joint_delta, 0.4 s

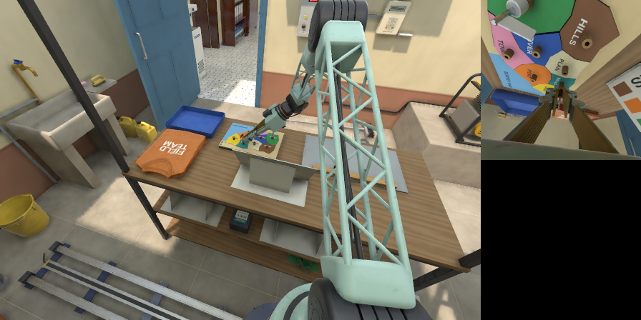R joints 23 62 86 60 54 -139, 929 -127 70, 25 65 -71, -93 36 0, 11. Torso joints 224. Base. Camera 57 186 826, 67 -21 -71, -30 -95 0

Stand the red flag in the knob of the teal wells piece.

R500505499503497495489
